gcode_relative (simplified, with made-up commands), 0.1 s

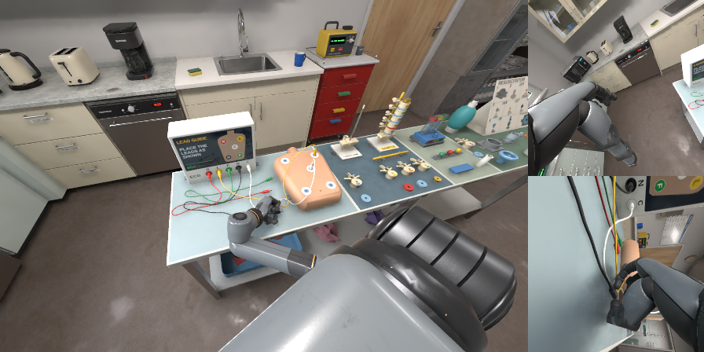R 404 -320 12, -33 -63 -70, 79 -59 16, 9, tips 17 28 107, 26 64 109, 6 43 75, -13 41 66. L 521 295 598, 0 0 -100, -100 0 0, 96, tips 17 13 122, 29 -106 123, 6 -107 125, -18 -107 121. Base. Head -36 47. Camera 114 -46 662, 55 -40 -74, -59 -81 0

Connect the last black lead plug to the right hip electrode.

T1 G91 G1 X-1.6 Y0.6 Z0.1 A0.0 B0.0 C0.0 S9.3
